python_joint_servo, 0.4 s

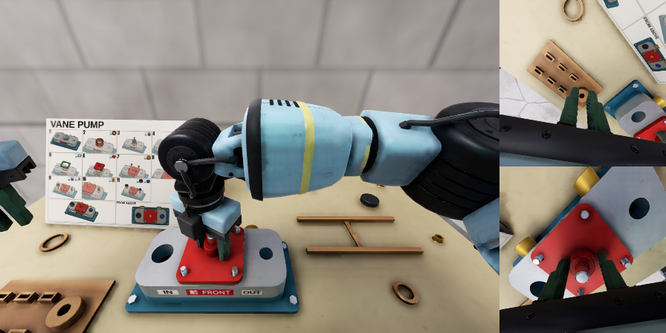R joints 141 1 -95 88 -73 87 -65, 455 72 97, 1 -1 -100, -49 -87 0, 46. L joints 148 70 -87 109 106 -111 -108, 441 386 186, 1 0 -100, 50 -87 0, 14. Torso joints 304. Base. Camera 236 0 408, 86 0 -51, 0 -100 0
right.servo_j([2.465, 0.024, -1.658, 1.536, -1.268, 1.511, -1.139])
right.gripper.move(0.046)
left.servo_j([2.576, 1.223, -1.525, 1.901, 1.855, -1.930, -1.888])
left.gripper.move(0.014)
torso.move(0.304)
base.move(0.000, 0.000, 0.000)

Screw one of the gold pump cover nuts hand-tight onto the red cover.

right.servo_j([2.476, 0.024, -1.657, 1.532, -1.256, 1.514, -1.143])
left.servo_j([2.575, 1.224, -1.526, 1.902, 1.855, -1.928, -1.888])
torso.move(0.305)
